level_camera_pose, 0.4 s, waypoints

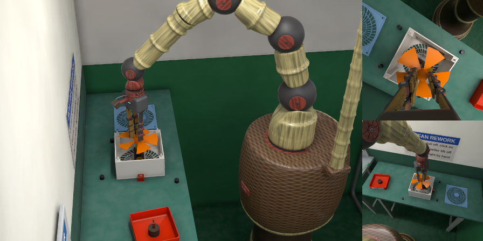R -163 1196 1571, 0 100 -1, 65 -1 -76, 26. Base. Camera 1344, 0 59 81, 100 0 0
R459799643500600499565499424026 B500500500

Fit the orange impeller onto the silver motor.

R459807645500600499565499424017
